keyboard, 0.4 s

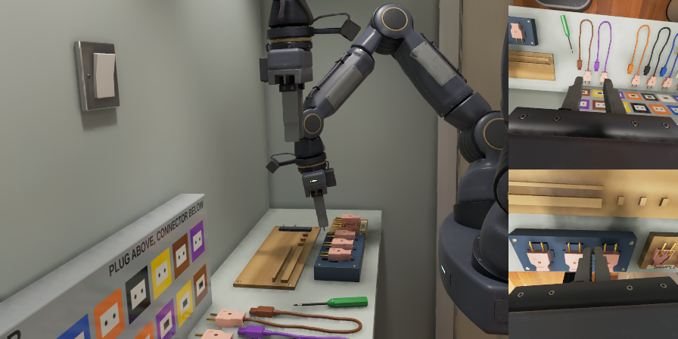R 138 335 1153, 16 99 0, 12 -2 99, 4. L 56 91 796, 1 100 0, -25 0 -97, 30. Base. Camera 417, -1 18 98, 100 5 0

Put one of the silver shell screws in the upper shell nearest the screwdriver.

R> d10 s80 k1 q3 l4 x4
